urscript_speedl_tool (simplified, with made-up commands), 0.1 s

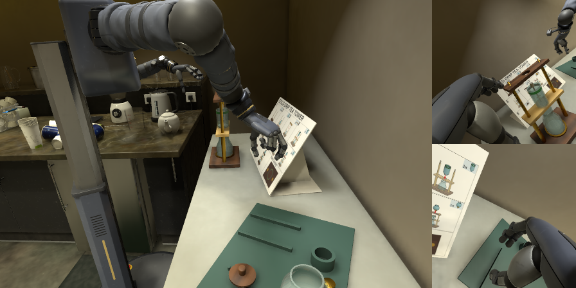R 133 331 718, 0 100 0, 93 0 -37, 48, tips 15 15 125, 24 78 125, 6 78 125, -10 41 65, -21 39 59. L -139 192 1297, 39 83 -40, -74 54 39, 96, tips 15 12 123, 21 -106 124, 4 -106 125, -13 -107 122, -28 -104 102. Camera 1383, -3 37 93, 100 7 0

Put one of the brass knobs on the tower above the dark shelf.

right: speedl(in_tool([-0.176, 0.136, 0.076, -0.02, -0.02, 0.19]), a=5)
right: rq_move(127)
right: set_thumb([0.000, 0.000, 0.000])
right: set_index([0.000, 0.000, 0.000])
right: set_middle([0.000, 0.000, 0.000])
right: set_ring([0.000, 0.000, 0.000])
right: set_little([0.000, 0.000, 0.000])
left: speedl(in_tool([0.000, 0.000, 0.000, 0.00, 0.00, 0.00]), a=5)
left: rq_move(0)
left: set_thumb([0.000, 0.000, 0.000])
left: set_index([0.000, 0.000, 0.000])
left: set_middle([0.000, 0.000, 0.000])
left: set_ring([0.000, 0.000, 0.000])
left: set_little([0.000, 0.000, 0.000])
